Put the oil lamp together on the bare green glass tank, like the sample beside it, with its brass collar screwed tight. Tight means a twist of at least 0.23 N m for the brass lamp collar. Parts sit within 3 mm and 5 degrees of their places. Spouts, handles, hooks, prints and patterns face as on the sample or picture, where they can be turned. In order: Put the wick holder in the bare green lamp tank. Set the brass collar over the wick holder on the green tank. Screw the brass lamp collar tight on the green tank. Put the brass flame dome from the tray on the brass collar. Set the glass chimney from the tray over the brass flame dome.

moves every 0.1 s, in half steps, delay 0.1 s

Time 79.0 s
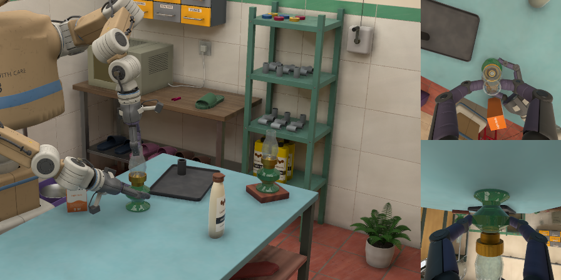C519 R455689667563547562430500571061t500461646i500538646e359627628 L457661669514599500502500400022t500522630i500483631e441573721

Rt500501500i500499500 Lt500500501i500501500
Rt500498500i500502500 Lt500502500i500498500
Rt500496500i500504500 L497498503t500504499i500496500
Rt500491500i500509500 Lt500509499i500489499
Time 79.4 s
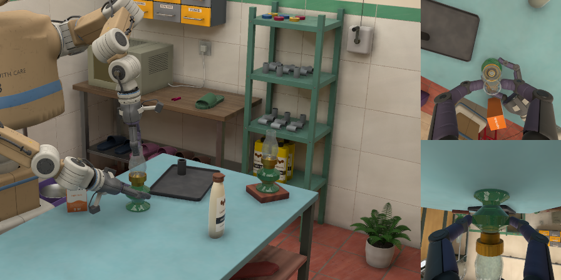C519 R455689667563547562430500571066t500458646i500541646e359627628 L457660669514599500502500400026t500524631i500481632e441573721

Rt500489500i500511500 Li500489499
Rt500493500i500507500 Lt500503500i500493499
Rt500498500 Lt500499500
hold
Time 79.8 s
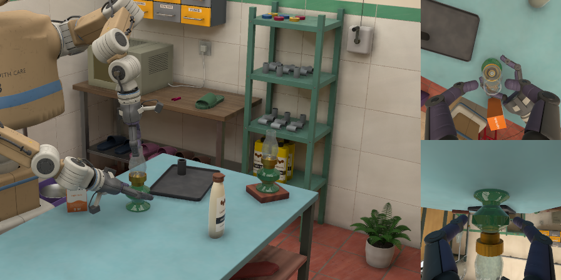C519 R455689667563547562430500571085t500449646i500550647e359627628 L457661669514599500502500400043t500531630i500471631e441573721

R492492497t500495500i500505500 L498486501t500502500i500497500
R483482486 L498468501
R468470469t500496500 L497452518
R455458454i500502500 L498444544
R448444442 L500452577
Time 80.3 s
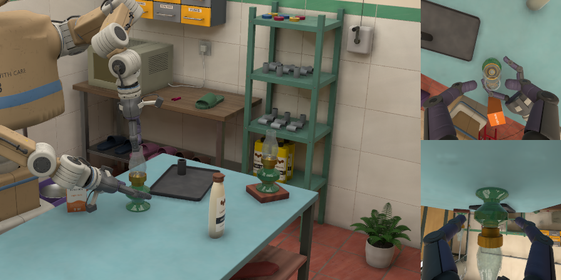C519 R452686664563547562430500571094t500444646i500554647e356624623 L457656670514599500502500400046t500532630i500469631e441570722

R444434435 L500472602
R444428437 L501490612
R441422446 L500496608e531474586
R442420457 L500498587e516476568
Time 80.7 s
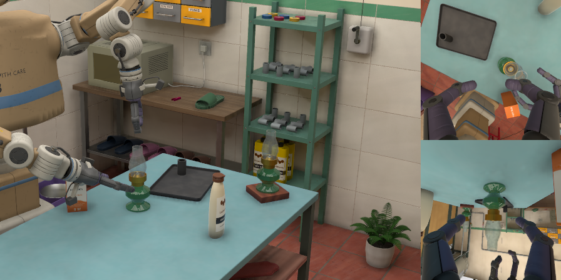C519 R442674651563547561430500572094t500444646i500555647e345614608 L457649687514599499502499400047t500532630i500468630e450564740

R447426469 L497498558
R458442478 L498500531
R470458486
R482476491 L498498504
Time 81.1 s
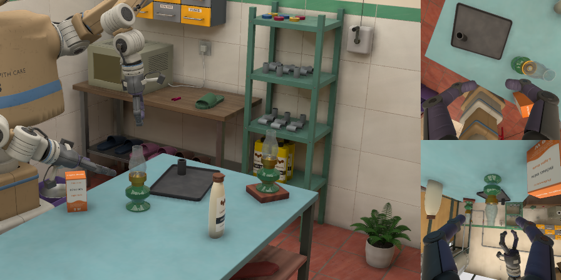C519 R432660644563547561430500572095t500444646i500555647e333604600 L456649700514599500502499400047t500532630i500468630e452560751

R492488497
hold
hold
hold
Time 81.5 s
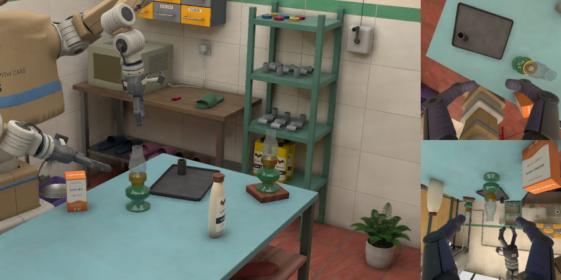C519 R430657643563547562430500571095t500444646i500555647e331602598 L456649701514599500502500400047t500532630i500468630e452560751

hold
hold
R500498503 L501496502
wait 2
R498498501
hold
